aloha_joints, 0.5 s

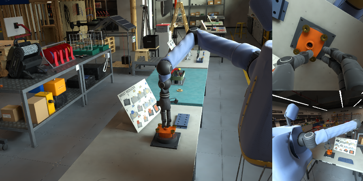R joints 106 49 -117 128 -72 -1 53, 590 -256 141, 1 0 -100, -41 91 -1, 26, tips 0 -25 177, 15 24 178, -15 24 178. Torso joints 772. Base. Camera 282 1134 871, 31 -89 -33, -95 -31 -5
[1.859, 0.853, -2.040, 2.237, -1.264, -0.018, 0.917, 0.17, 0.000, -0.025, 0.177, 0.015, 0.024, 0.178, -0.015, 0.024, 0.178, 0.772, 0.000, 0.000, 0.000]

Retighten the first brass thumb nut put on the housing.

[1.874, 0.857, -2.067, 2.284, -1.248, -0.030, 0.043, 0.17, 0.000, -0.024, 0.177, 0.015, 0.024, 0.178, -0.015, 0.023, 0.178, 0.773, 0.000, 0.000, 0.000]
